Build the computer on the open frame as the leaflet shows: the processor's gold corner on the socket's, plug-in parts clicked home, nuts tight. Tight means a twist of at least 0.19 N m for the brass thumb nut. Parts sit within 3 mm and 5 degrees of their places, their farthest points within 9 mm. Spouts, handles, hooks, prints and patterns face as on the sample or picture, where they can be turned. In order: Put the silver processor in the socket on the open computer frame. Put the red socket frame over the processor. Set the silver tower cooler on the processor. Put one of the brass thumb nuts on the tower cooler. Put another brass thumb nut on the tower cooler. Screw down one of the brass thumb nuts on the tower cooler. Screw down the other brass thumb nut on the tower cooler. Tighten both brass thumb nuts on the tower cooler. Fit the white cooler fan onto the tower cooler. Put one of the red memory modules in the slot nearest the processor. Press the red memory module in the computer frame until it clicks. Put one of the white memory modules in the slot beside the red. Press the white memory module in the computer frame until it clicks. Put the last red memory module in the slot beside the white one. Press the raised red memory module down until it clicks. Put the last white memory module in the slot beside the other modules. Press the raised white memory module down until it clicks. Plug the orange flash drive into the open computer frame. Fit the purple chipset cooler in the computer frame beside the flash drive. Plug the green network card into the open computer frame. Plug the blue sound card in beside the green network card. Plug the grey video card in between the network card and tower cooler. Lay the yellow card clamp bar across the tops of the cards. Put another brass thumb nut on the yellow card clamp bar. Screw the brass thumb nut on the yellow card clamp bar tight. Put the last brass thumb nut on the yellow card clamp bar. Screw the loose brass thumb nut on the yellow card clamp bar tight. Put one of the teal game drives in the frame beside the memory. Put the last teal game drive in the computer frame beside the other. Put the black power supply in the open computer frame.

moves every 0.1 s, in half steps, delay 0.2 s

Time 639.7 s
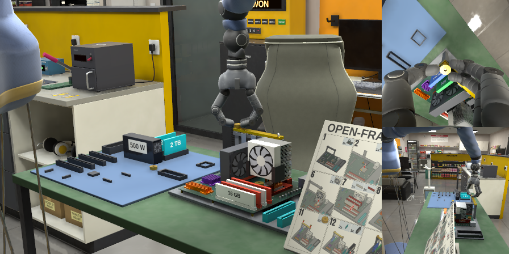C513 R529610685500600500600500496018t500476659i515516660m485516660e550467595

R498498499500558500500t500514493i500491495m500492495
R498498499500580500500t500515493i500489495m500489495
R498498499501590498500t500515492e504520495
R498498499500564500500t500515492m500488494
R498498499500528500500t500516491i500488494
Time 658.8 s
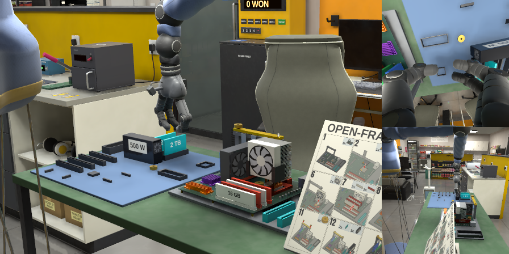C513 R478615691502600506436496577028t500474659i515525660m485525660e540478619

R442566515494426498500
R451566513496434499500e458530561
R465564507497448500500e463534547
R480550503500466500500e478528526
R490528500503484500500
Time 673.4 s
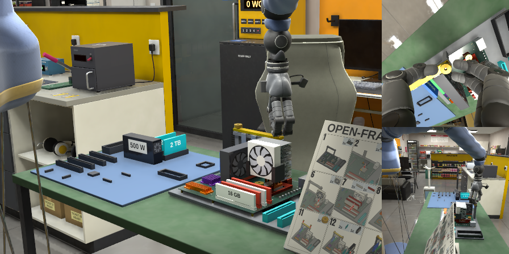C513 R556609656500600500527500404028t500474659i515524660m485525661e557474560

R497498498500400500500e498492513
R498496499500406500500i500495500m500494500
R498496499501418498500t500498500i500495500m500494500e500512500
R497496498500440500500i500498500m500499499
R498498496500468500500t500503497i500497498m500497497
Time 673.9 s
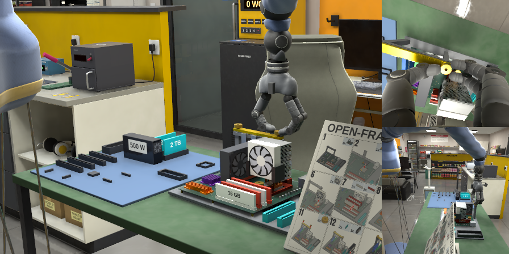C513 R556609657500600500588500452018t500479659i515520660m485519661e557471561

R498496499500500500500t500515492i500490494m500489494
R497496500500534500500t500522487i500483491m500483491
R497496500500562500500t500521487i500484491m500483491
R498496499501582498500t500522487i500482491m500481490
R498498499501596498500t500521487e500510500
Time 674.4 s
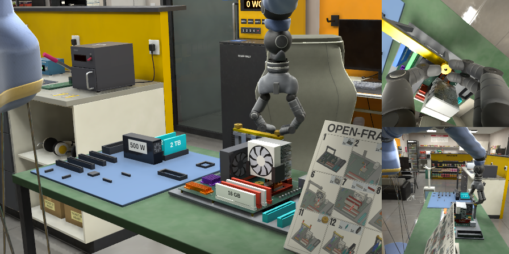C513 R556609656500600500593500463012t500481658i515516659m485515659e557474560

R498498499500602500500t500519488i500484491m500483491
R497498498500604500500t500517490i500486492m500485492
R497498498500602500500t500515491i500488493m500487493
R497498498500600500500t500513493i500489494m500488494e501512498
R497498498500602500500t500512493i500490494m500489494
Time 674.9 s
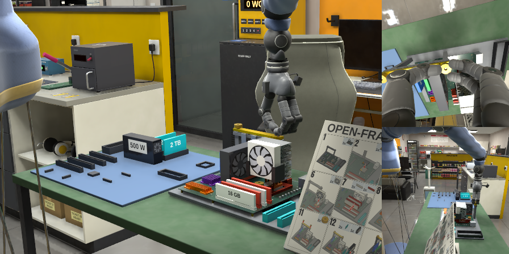C513 R556609657501600500531500405011t500481658i515515660m485515660e557477559

R496498499501602498500t500511494i500491495m500490495e503508500
R496498499501602498500
R496498499500602500500t500510494i500492495
R494498498500604500500m500491495e500510503
R494498498500602500500
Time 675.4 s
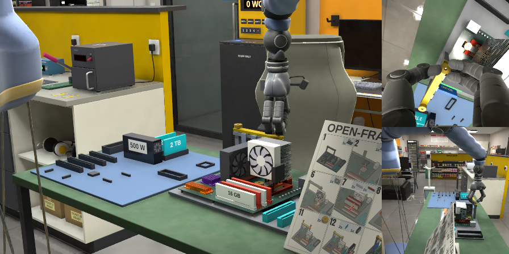C513 R556609657501600500443501418012t500481658i515515660m485515660e557479558

R494498498500600500500
R496498499501600498500e500510500
R496498499501602498500t500512494i500491495m500490495
R496498499500590500500t500513493m500489494
R496498499500552500500
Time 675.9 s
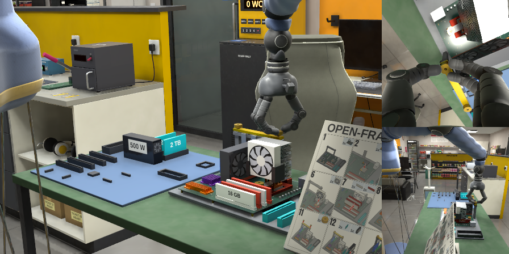C513 R556609656501600500400501496012t500481658i515515660m485515660e557481557

R494498501500518500500t500512493
hold
hold
R494498501501540498500e501500506
R494498501501580498500
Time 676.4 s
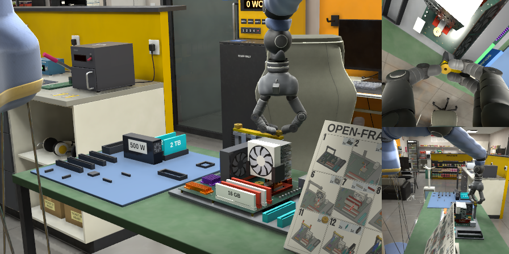C513 R556609656500600500404500528012t500481658i515515660m485515660e557482557

R494498501500600500500
R496498499500602500500
R494498501500602500500e499508504
R494498501500602500500
R494498501500598500500t500509495i500493496m500492496
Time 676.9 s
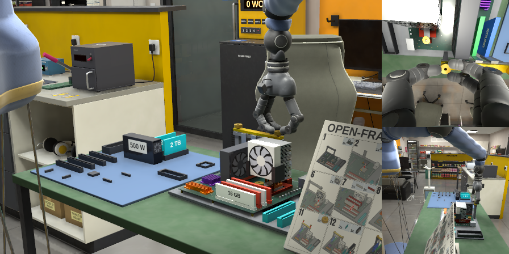C513 R556609656501600500448501586012t500481658i515515660m485515660e557483557

R494498501501584498500t500503499i500498499m500498499
R494498501501566498500t500499500i500501500m500501500e500504500
R494498501500536500500t500498500i500503500m500503500
R494498501500506500500t500496500i500504500m500504500
R497498500500472500500t500495500i500506500m500506500
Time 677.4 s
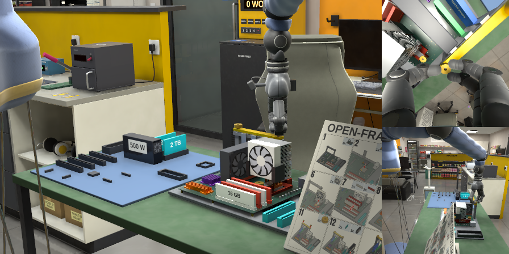C513 R556609656501600500520500598013t500479658i515515660m485515660e557484556

R498498499500444500500t500493500i500507500m500507500
R497496498500420500500t500496500
R496496499500406500500t500499500e500492507
R496496499500402500500t500501500
R497496500500398500500
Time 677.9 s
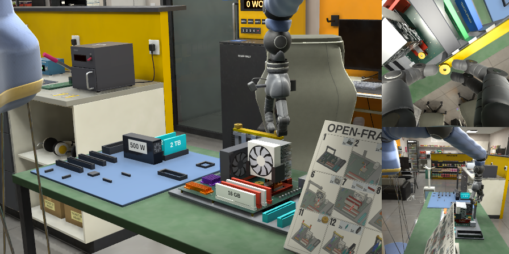C513 R556610656501600500477500597028t500472658i515523660m485523660e557483556

R497498498500398500500t500501500
R497496498500400500500e501492508
R497496498500400500500
R498494499500398500500
R500496497500398500500
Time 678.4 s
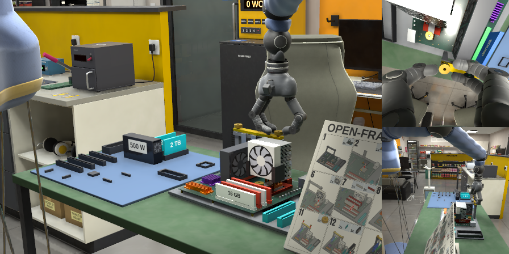C513 R556610656500600500413500550028t500474658i515524660m485524660e557482557

R497498498500398500500e500492507
R497496498500398500500
R497494500501398498500
R497496500501400498500
R497496500500400500500e501492508
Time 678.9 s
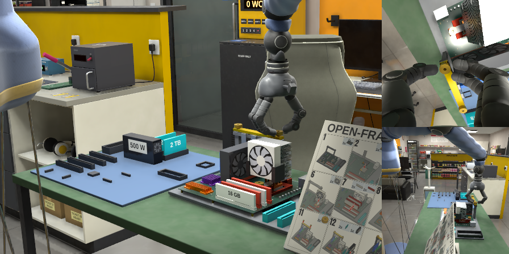C513 R556610656500600500412500452028t500474658i515524660m485524660e557480557

R498496499500400500500
R497496498500398500500
R495498496500400500500e501490506
R497498498500398500500
R498496499501398498500
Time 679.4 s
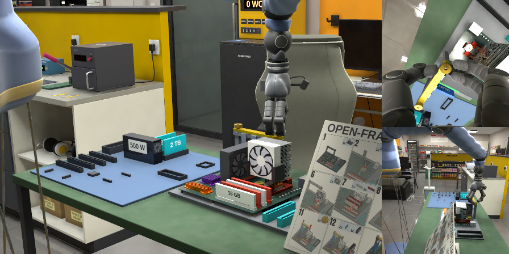C513 R556609657500600500476500403028t500474658i515524660m485524660e557478558

R498496499501398498500
R498496499500398500500t500508500i500493500m500495500
R496496499498400499500t500510500i500490500e498488516
R496496499500402500500t500504500i500495500
R497494498500416500500t500497500i500496500m500495500
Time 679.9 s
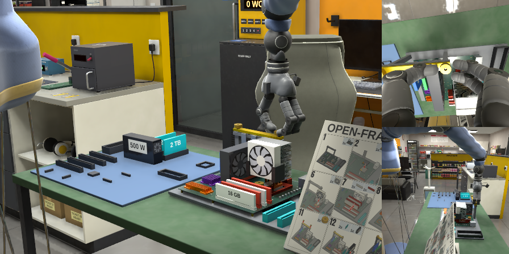C513 R556610656500600500570500429021t500478658i515521660m485522660e557475560

R499496494500434500500i500501500m500495500
R498498496500462500500t500499500i500499500m500501500
R498498499500494500500t500511496i500492497m500494497
R497496500500528500500t500519490i500485493m500488493e500498507
R497496500500556500500t500503499i500498500m500498500
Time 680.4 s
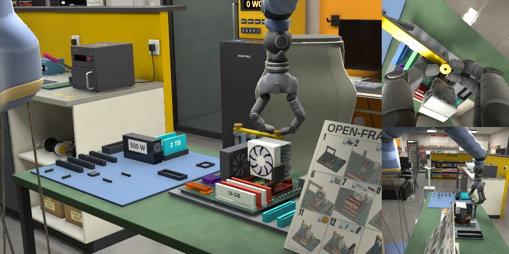C513 R556609656500600500598500478017t500477659i515517660m485516660e557474560

R497496500500580500500t500511494i500491495m500493497
R497496500500596500500t500518489i500485491m500486493
R498498499500600500500t500519488i500484490m500485492e500512500
R497498498501602498500t500519489i500483491m500484492
R497498498501602498500t500518489i500484491m500485492
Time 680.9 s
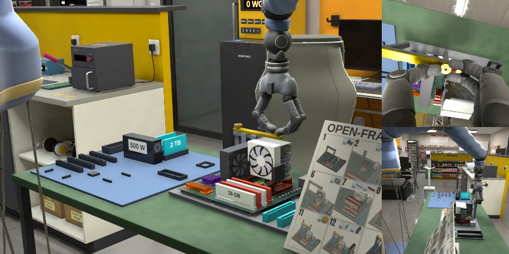C513 R556609656500600500566500425012t500481658i515515660m485515659e557475559

R497498498500602500500t500517490m500486493e500512500
R497498498500602500500t500515491i500486492m500487493
R496498499500600500500t500514492i500487493m500489494
R496498499500600500500t500513493i500488493m500489495e500508503
R496498499500602500500t500512494i500488494m500490495
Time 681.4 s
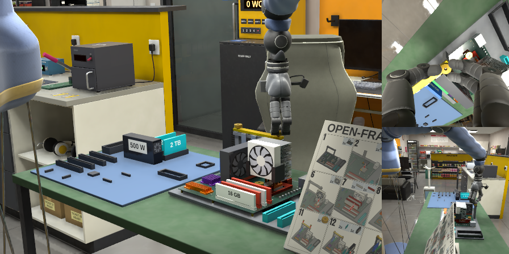C513 R556609657501600500480500402012t500481658i515515660m485515659e557478558

R496498499500602500500i500489494
R494498498501602498500t500511494
R494498498501600498500e500506497
R496498499500600500500i500490494m500491495
R496498499500602500500m500492496
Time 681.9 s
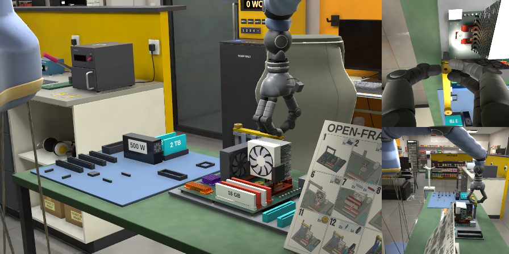C513 R556609656501600500410501457012t500481659i515515660m485515659e557480557

R496498499500602500500
R496498499500602500500e500508503
R496498499500600500500
R494498501501602498500
R494498501501602498500e500508503
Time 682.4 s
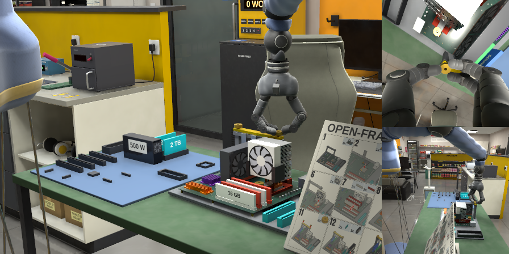C513 R556609656500600500411500546012t500480658i515515660m485515659e557482557

R494498501500602500500
R494498501500600500500
R494498501500598500500t500508496i500493496m500494497
R494498501500584500500t500502499i500498499m500498499e499506504
R494498501500566500500t500499500i500501500m500501500
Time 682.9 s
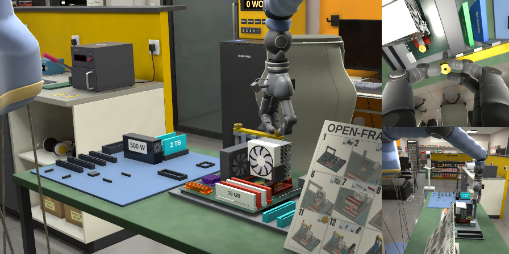C513 R556609656500600500482500598012t500480658i515515660m485515659e557484556

R494498501501536498500t500498500i500503500m500503500
R494498501501506498500t500497500i500504500m500504500
R496496499500472500500t500496500i500506500m500506500
R496498499500446500500t500493500i500508500m500507500
R498498499500422500500t500495500i500506500e500496507
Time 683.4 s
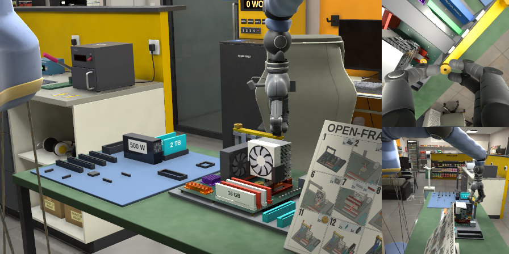C513 R556610656501600500520500598017t500478659i515517660m485517659e557484556

R497496498500406500500t500499500
R497496498500398500500
R497498498500400500500t500502500e501496506
R498496499500400500500
R497494500500398500500
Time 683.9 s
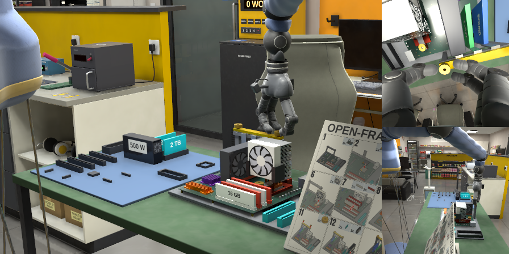C513 R556610656500600500452500588029t500473659i515524660m485524660e557483557

R498494499500398500500e499490504
R497498498500398500500
R498496499500404500500
R497498498500436500500
hold
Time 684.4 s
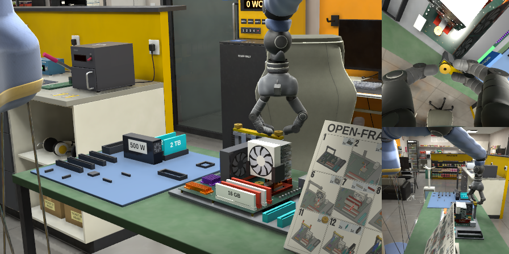C513 R556610656500600500400500506028t500474659i515524660m485524660e557481557

R497496498501496498500
hold
hold
R497496500500460500500e502494511
R497496500498418499500
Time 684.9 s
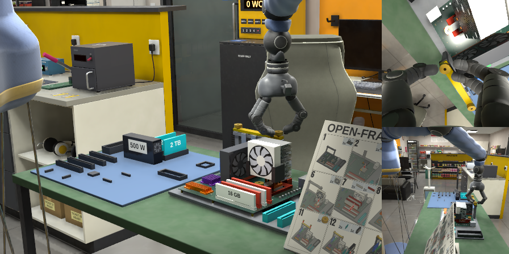C513 R556610656501600501401501486028t500474659i515524660m485524660e557481557

R497496500498400499500
R497496498500398500500
R497498498500400500500e499494504
R497498498500400500500
R498496499500398500500
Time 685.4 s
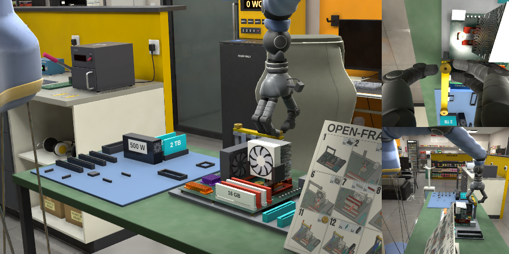C513 R556610657501600500437501422028t500474659i515524660m485524660e557479558

R497496498500398500500e501488506
R497496498500400500500
R497496500500398500500
R498496499500398500500
R497494500500398500500t500508500i500495500m500492501e500490507
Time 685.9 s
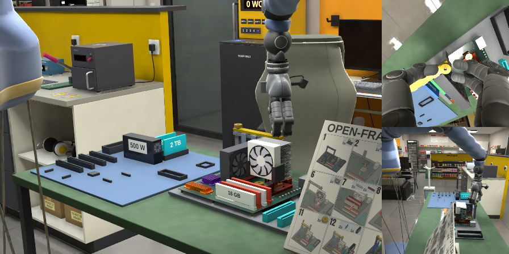C513 R556610656500600500523500403028t500474659i515524660m485524660e557476559

R497496498500398500500t500510500m500491501
R497496498500402500500t500504500i500495500m500495500
R497496498500418500500t500497500i500495500m500496500
R498498496500438500500t500499499i500497499m500498499e500492507
R497498498500466500500t500509495i500493496m500492496
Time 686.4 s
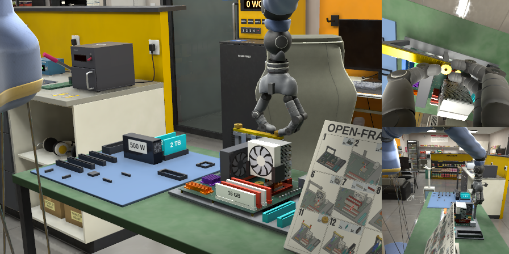C513 R556610657500600500591500458016t500479659i515519660m485517661e557474560

R497496500500496500500t500518489i500487492m500487492
R497496500500530500500t500519488i500486492m500485491
R498496499500560500500t500520488i500485491m500484491
R498496499501582498500t500520487i500484491m500483490
R498496499501596498500
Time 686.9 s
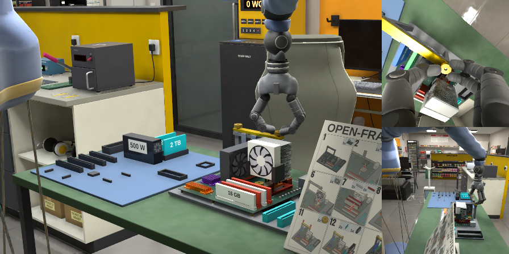C513 R556610656500600500595500470013t500480658i515517659m485516660e557473560

R498496499500602500500t500519488e500510500
R498496499500602500500
R498496499500602500500t500518489i500485491m500484491
R497496498500604500500e501510498
R497496498500602500500
